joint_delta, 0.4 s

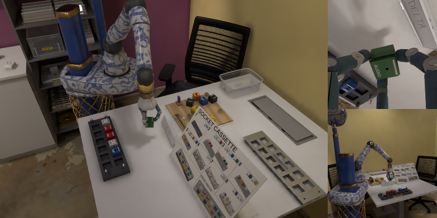R joints 29 37 -30 108 27 43 -37, 333 -353 139, 0 1 -100, 79 -61 0, 42, tips 0 -29 147, 26 15 146, -25 14 146. Torso joints 524. Base. Camera 578 -1228 962, -15 75 -64, 98 18 -2

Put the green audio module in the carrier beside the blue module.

R693573548348473560269485t500513495i487490494m514492494 B500500500
